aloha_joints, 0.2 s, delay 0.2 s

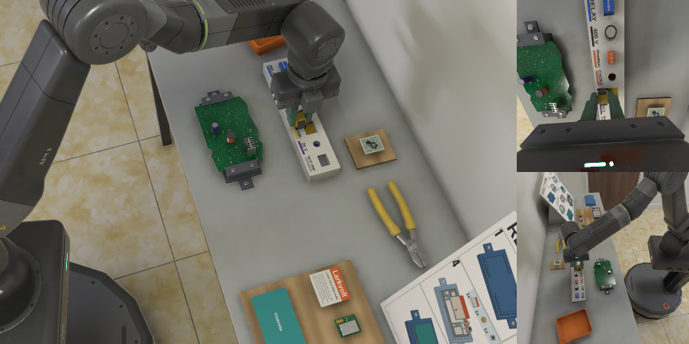R joints -31 50 63 1 68 108, 613 257 61, -2 0 -100, 97 22 -2, 20. Torso joints 376. Camera 446 -437 1091, 7 49 -87, 100 -9 3
[-0.538, 0.869, 1.099, 0.011, 1.193, 1.881, 0.18, 0.376]

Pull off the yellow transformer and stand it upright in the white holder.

[-0.517, 0.907, 1.026, 0.007, 1.225, 1.861, 0.00, 0.376]
